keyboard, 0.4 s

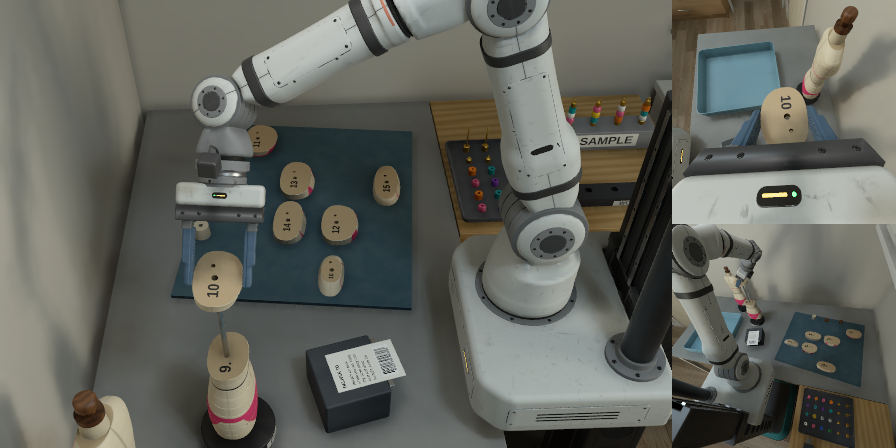R -156 780 703, -5 76 -65, -100 -7 0, 64. Base. Camera 1153, 0 70 72, 100 0 0

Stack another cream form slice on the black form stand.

> f20 k1 l1 x11
